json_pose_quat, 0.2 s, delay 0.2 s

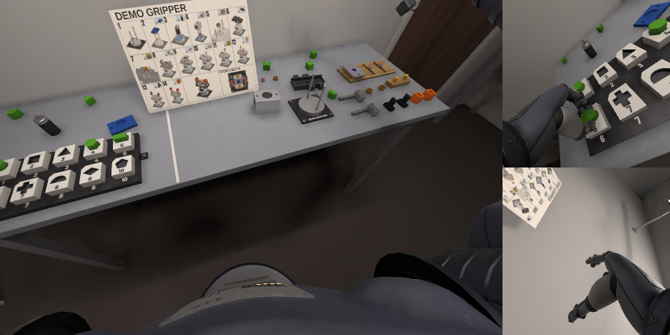R 763 -366 436, 100 1 0, -1 96 28, 96, tips 15 -12 123, 23 106 124, 6 106 125, -10 40 66, -21 39 60. L 439 620 47, 0 0 -100, -98 -18 0, 17, tips 15 -30 124, 24 -62 126, 6 -62 125, -10 -43 56, -22 -42 51. Base. Camera 119 -10 504, 54 -8 -84, -15 -99 0
{"right": {"position": [0.763, -0.366, 0.436], "rotation": [0.699, 0.097, 0.700, 0.106], "gripper": 0.096, "thumb": [0.015, -0.012, 0.123], "index": [0.023, 0.106, 0.124], "middle": [0.006, 0.106, 0.125], "ring": [-0.010, 0.040, 0.066], "little": [-0.021, 0.039, 0.060]}, "left": {"position": [0.439, 0.620, 0.047], "rotation": [0.001, -0.767, 0.642, 0.000], "gripper": 0.017, "thumb": [0.015, -0.030, 0.124], "index": [0.024, -0.062, 0.126], "middle": [0.006, -0.062, 0.125], "ring": [-0.010, -0.043, 0.056], "little": [-0.022, -0.042, 0.051]}, "base": [0.000, 0.000, 0.000]}

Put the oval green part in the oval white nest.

{"right": {"position": [0.803, -0.327, 0.390], "rotation": [0.453, 0.434, 0.724, 0.287]}, "left": {"gripper": 0.003, "thumb": [0.019, -0.051, 0.117], "index": [0.021, -0.051, 0.122], "middle": [0.006, -0.052, 0.121], "ring": [-0.010, -0.043, 0.055]}}
